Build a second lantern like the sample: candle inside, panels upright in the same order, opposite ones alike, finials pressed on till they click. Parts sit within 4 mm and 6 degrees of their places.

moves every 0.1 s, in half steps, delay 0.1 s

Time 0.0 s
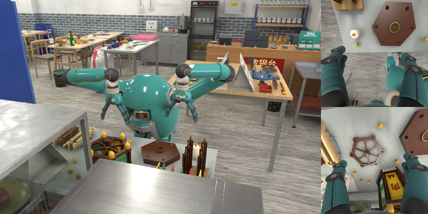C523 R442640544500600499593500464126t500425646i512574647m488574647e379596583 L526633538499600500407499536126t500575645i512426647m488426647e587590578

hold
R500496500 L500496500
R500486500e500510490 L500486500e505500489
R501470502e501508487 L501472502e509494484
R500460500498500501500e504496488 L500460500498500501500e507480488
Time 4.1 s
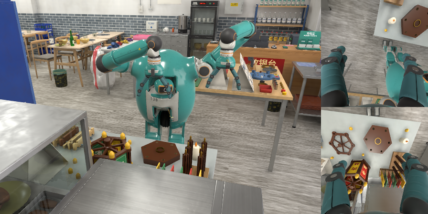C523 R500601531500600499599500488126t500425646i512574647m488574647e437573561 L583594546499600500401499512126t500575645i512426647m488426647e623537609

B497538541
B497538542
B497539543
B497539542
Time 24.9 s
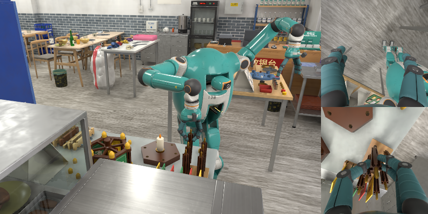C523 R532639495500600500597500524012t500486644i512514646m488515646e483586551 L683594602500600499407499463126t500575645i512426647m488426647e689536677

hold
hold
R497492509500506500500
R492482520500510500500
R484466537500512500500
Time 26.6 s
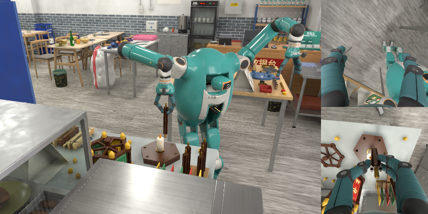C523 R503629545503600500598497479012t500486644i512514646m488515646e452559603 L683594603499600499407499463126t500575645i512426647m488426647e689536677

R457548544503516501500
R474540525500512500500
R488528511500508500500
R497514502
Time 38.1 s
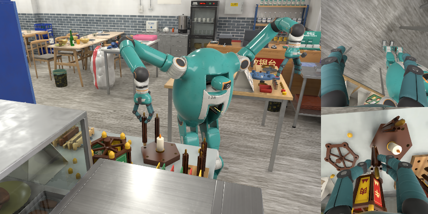C523 R478639539503600499595497470012t500486644i512514646m488516646e453556607 L683594602499600500407499463126t500575645i512426647m488426647e689537677

hold
hold
R500502500
R500506500
R501510502
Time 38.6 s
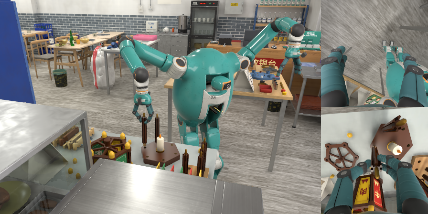C523 R478640539502600499595497469012t500486644i512514646m488516646e453556606 L683594602500600499407499463126t500575645i512426647m488426647e689536677

R501510502
R500510500
R500512500
R500512500
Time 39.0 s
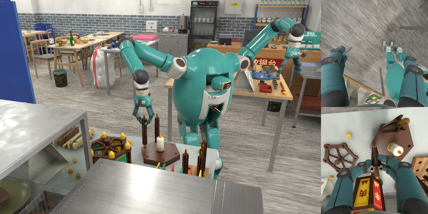C523 R478642539503600499595497469012t500486644i512514646m488516646e453557606 L683594602499600499407499463126t500575645i512426647m488426647e689536677

R500510500t500528484i500475488m500473487
R500510500
R500510500
R500510500
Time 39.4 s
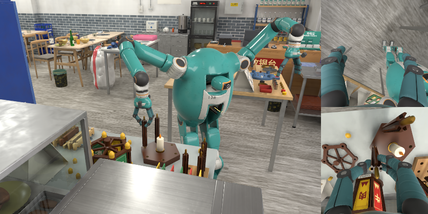C523 R478644539502600499595497469012t500486644i512514646m488516646e453557605 L683594602499600499407499463126t500575645i512426647m488426647e689537677

R500510500
R500510500
R500510500
R500508500
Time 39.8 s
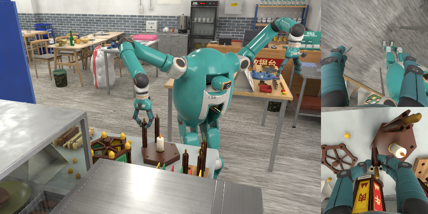C523 R478647539503600499595497469012t500486644i512514646m488516646e453558604 L683594602499600499407499463126t500575645i512426647m488426647e689537677

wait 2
Rt500515494i500487495m500486495
Rt500501500i500499500m500499500
Rt500499500i500501500m500501500
Rt500498500i500503500m500502500
Rt500497499i500503499m500503499
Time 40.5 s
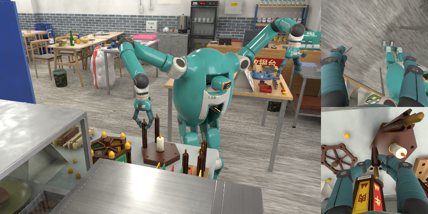C523 R478647539502600499595497469016t500484645i512516646m488518646e453558604 L683594602499600499407499463126t500575645i512426647m488426647e689537677

Rt500492500i500509500m500507500
Rt500490500i500510500m500509500
Rt500492501i500507501m500505501
Rt500496501
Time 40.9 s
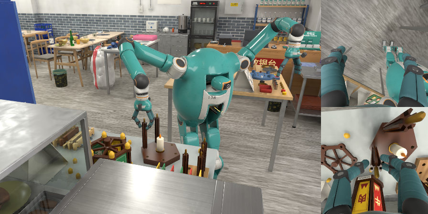C523 R478647539502600499595497469032t500475645i512524646m488525646e453558604 L683594602500600499407499463126t500575645i512426647m488426647e689536677

hold
R500492500m500499500
R500476500
R500462500
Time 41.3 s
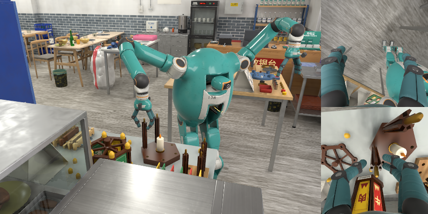C523 R478645539502600499595497469036t500473646i512526647m488526647e453557605 L683594602500600500407499463126t500575645i512426647m488426647e689537677

R500452500
R502448499500498500500
R503446498500494500500
R517450486500490500500
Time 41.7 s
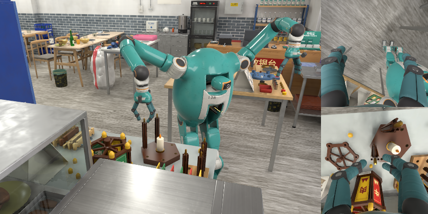C523 R479634539502600498596497471036t500473646i512526647m488526647e453555608 L683594602499600499407499463126t500575645i512426647m488426647e689537677

R541458468500486500500
R562470453503486501500
R575480442501486502500
R578486440501484502500
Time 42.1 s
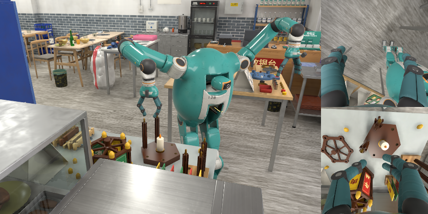C523 R491626530502600499598498482036t500473646i512526647m488526647e454562595 L683594602500600500407499463126t500575645i512426647m488426647e689536677

R581488441500484500500
R582492440500484500500
R581494441498482501500
R583496441498482501500e554542413
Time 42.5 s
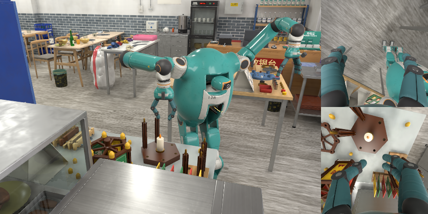C523 R508624516502600500600498494036t500473646i512526647m488526647e460574574 L683594602500600499407499463126t500575645i512426647m488426647e689536677

R583500441500482500500e562534420
R583504444500482500500
R583508444498482501500
R583510444498484501500
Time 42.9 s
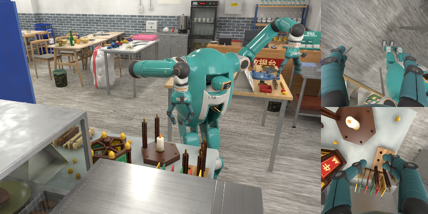C523 R526625504501600500600499508036t500473646i512526647m488526647e475581557 L683594602500600499407499463126t500575645i512426647m488426647e689537677

R584514446498486501500
R579518449498486501500
R567520457498486501500
R549522469498488501500
